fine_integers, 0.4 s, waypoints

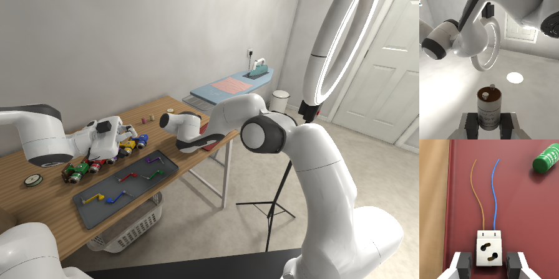R 734 -10 21, 48 -50 -72, -72 -69 0, 33. L 458 233 274, 17 -97 15, 98 18 3, 19. Camera -79 -8 646, 78 -7 -63, -10 -100 0
73355,-1048,2104,24562,-10439,9908,3277,45773,23303,27441,9988,11476,-11104,1949

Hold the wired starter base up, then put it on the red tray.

73329,-1066,2088,24573,-10425,9904,0,45770,23296,27445,9987,11475,-11103,0
